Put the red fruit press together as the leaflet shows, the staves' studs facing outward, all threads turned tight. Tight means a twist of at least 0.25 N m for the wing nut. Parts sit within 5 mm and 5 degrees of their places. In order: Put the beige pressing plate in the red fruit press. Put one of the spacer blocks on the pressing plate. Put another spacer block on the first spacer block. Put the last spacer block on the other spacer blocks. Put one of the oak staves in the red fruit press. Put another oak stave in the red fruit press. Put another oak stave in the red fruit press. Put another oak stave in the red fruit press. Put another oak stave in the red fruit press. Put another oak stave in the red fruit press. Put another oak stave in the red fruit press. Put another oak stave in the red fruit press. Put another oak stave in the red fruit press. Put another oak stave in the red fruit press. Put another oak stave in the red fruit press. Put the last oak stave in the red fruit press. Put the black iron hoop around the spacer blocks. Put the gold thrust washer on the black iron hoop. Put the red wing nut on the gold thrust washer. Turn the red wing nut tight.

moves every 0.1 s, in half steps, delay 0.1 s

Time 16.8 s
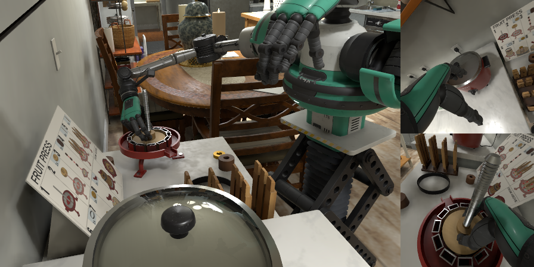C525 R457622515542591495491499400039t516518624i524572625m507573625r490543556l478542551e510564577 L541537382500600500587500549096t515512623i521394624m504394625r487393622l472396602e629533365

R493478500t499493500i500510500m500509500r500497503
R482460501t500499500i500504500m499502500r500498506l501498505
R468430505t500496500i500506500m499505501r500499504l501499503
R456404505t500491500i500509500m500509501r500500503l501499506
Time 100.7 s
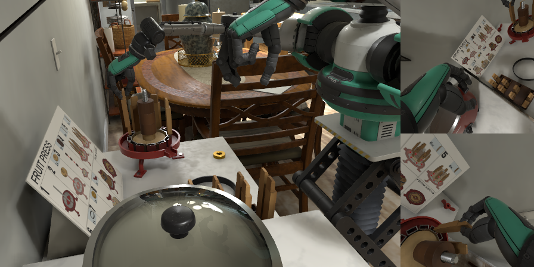C525 R441584511492597524403498477005t515536624i524556626m506556625r490543556l478541551e534545560 L526543393500600500598500480033t515477624i523429626m506429625r490460566l478461559e609541350

R496508498500502500500
R492518495500504500500
R494520497500504500500e495502491
R499518498
R503520501499500503500
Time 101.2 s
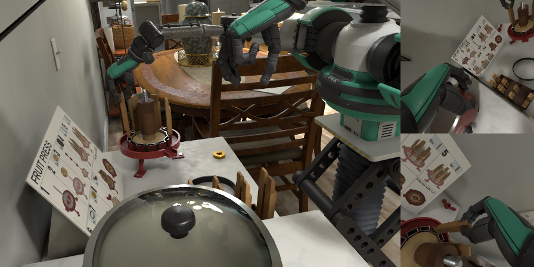C525 R440587511493597524402498479005t515536624i524556626m506556625r490543556l478541551e533545559 L526543393500600500598500480033t515477624i523429626m506429625r490460566l478461559e609541350

R506526503498500504500
R509534504497500506500t502519493i497488495
R509536504497500506500
R506524503
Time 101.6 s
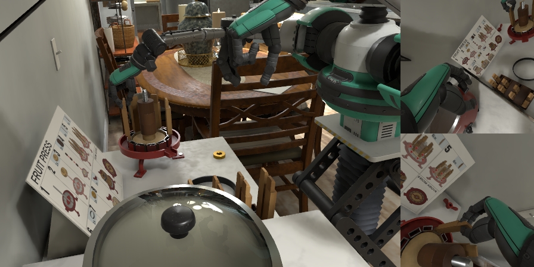C525 R441593511490597523402495479005t515536624i524555626m506556625r490543556l478541551e534548561 L526543393500600500598500480033t515477624i523429626m506429625r490460566l478461559e609541350

hold
hold
hold
Rt502515495i498491497m500494497 L494496494
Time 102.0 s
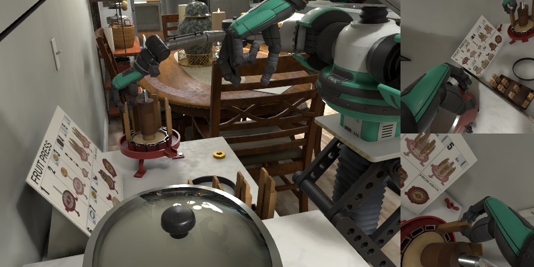C525 R442595511488597522402493480004t514536624i524555625m506556625r490543556l478541551e535549563 L526543393500600500598500480033t515477624i523429626m506429625r490460566l478461559e609541350

R500500500t501505499i499497499m500498499 L484494481500496500500
Rt500499500i500501500m500501500 L462496455500490500500
R498496501t500499500i500501500m500501500 L440500429500486500500
R498480501t500499500i500502500m500502500 L427502411502482499500
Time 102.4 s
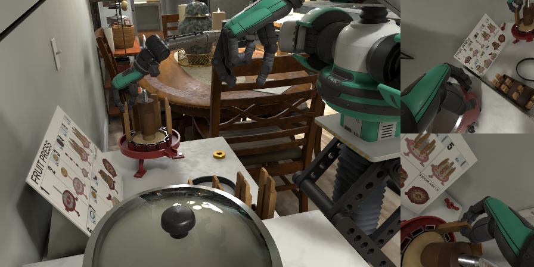C525 R442595511488597522402493480007t514535624i524556626m506557625r490543556l478541551e535549563 L523542388500600500599500484033t515478624i523429626m506429625r490460566l478461559e607541350

R501460497t500498500i500502500m500502500 L426502409501482502500
R506450487t500495500i500507500m500505500r500499501l500499501e500476496 L445502430499486503500e480492509
R516452472498500501500t501493500i500508500m500507500r500499504l501498503 L468502458498492501500
R535466440496500500500t501495500l501498505 L487500482498496501500
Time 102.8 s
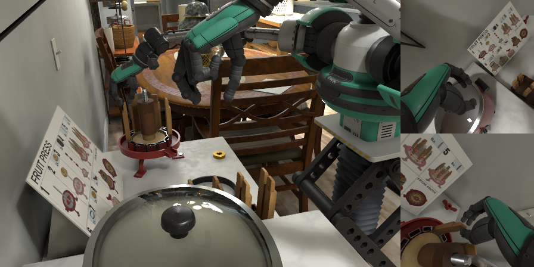C525 R442589510488597522402493480013t514532624i524560626m506560625r490542556l478541551e535546562 L508543370500600501600500496033t515477624i523429626m506429625r490460566l478461559e601540353

R549488409495498499500r500499507 L497500495
R555506391494498497500e483498463
R559514387492498498500r500499504l500500502e483496459
R561516387492498498500r500500502
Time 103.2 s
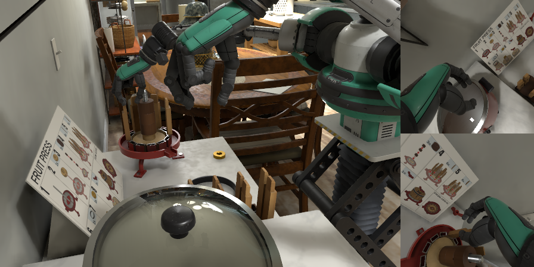C525 R451585493489598518403492479024t515527624i524566626m506566625r490540564l479539556e532544557 L507543368500600500600500497033t515478624i523429626m506429625r490460566l478461559e600540353

R564518388492498498500l500500502
R565520390492498498500r500500501
R565518390492500498500l501500502e483504436
R565520390492500498500e486502432
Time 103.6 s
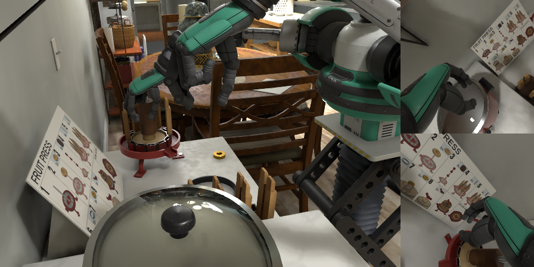C525 R465589468489599512403492478024t515527624i524566626m506566625r490540566l478539558e529546546 L507543368500600500600500497033t515478624i523429626m506429625r490460566l478461559e600539353

R565518390492498498500e489508430
R565518390492498498500e493510425
R565518390492498498500e497510416
R565518390493498500500e503510415
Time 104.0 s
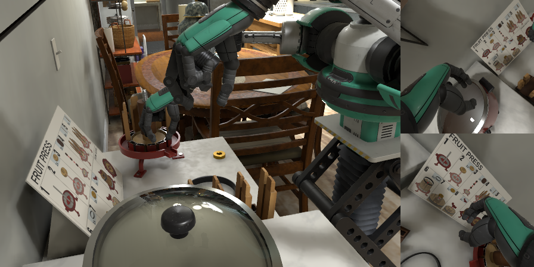C525 R479593444491599506403492478024t515527624i524566626m506566625r490540566l479539559e526547531 L507543368500600500600500497033t515477624i523429626m506429625r490460566l478461559e600540353

R564520393493498500500e509512416
R558518401493498500500e513512420
R547518419493498500500e514512434
R529514451
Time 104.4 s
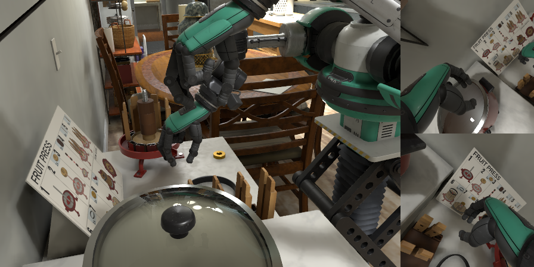C525 R493598421492600501403492477024t515527624i524566626m506566625r490540566l479539559e528549512 L507543368500600500600500497033t515478624i523429626m506429625r490460566l478461559e600539353

R514512480497500499500
hold
R500500500
hold
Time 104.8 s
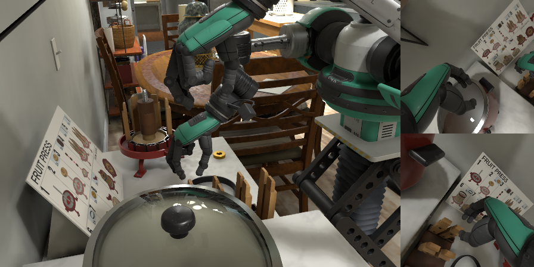C525 R497600414492600499403492477024t515527624i524566626m506566625r490540566l479539559e530551506 L507543368500600500600500497033t515478624i523429626m506429625r490460566l478461559e600539353

hold
R500512500
R501526502
R499534503
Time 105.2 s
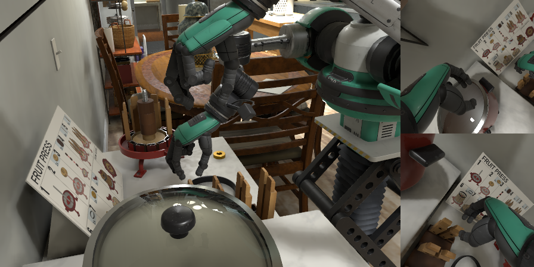C525 R497601414492600498403492477024t515527624i524566626m506566625r490540566l479539559e530551506 L507543368500600500600500497033t515478624i523429626m506429625r490460566l478461559e600539353

R499534503
R498530501
R500524500t500503500i500496500m500497500
R500512500t500505500i500494500m500495500
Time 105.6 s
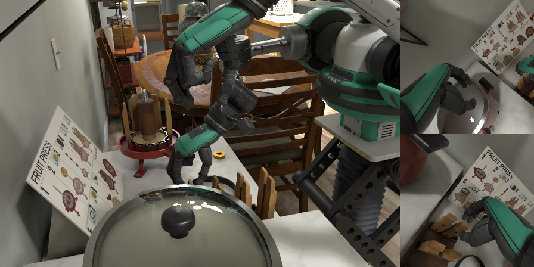C525 R496608414492600499403492477024t515527624i524566626m506566625r490540566l479539559e530555506 L507543368500600500600500497033t515477624i523429626m506429625r490460566l478461559e600539353

Rt500505500i500493500m500495500
Rt500505500i500493500m500495500
Rt500504500i500493500m500495500
Rt500504500i500493499m500495500
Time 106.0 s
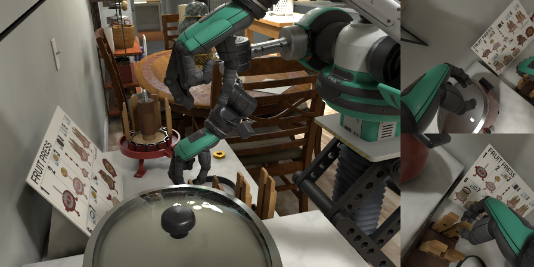C525 R496610414492600499403492477012t515532624i524558626m506560625r490540566l479539559e530556506 L507543368500600500600500497033t515477624i523429626m506429625r490460566l478461559e600539353

Rt499500500i500498499m500495500
Rm500494500
Rt500505499i499496499m500498499
Rt501514496i499493498m500497497r500500498l500500498
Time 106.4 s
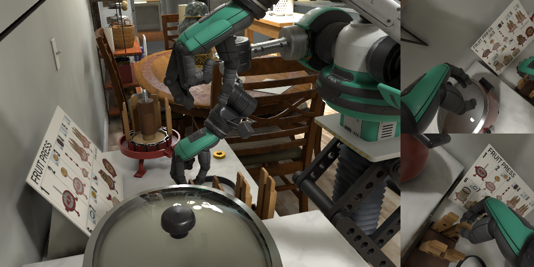C525 R496610414492600498403492477008t515532625i524555626m506555626r490540566l479539559e530556506 L507543368500600500600500497033t515478624i523429626m506429625r490460566l478461559e600539353

Rt502522493i498490497m499494496r500500497
Rt503523492i497489496m499491495r500500497l501500497
R502496499i497488495r500500497
R503480501r500500497l501501497
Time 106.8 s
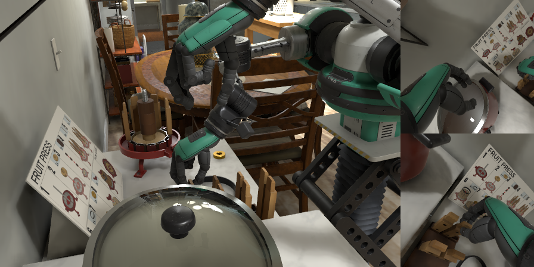C525 R496610414492600498403492477005t515535625i524554626m506555625r490540564l479539557e530556506 L507543368500600500600500497033t515478624i523429626m506429625r490460566l478461559e600539353

R503456501r500500497
R501426506500502500500r500500497l500500498e497462506
R500408516500506500500r500501497l500500498e496452509
R490414543500514500500e493456527
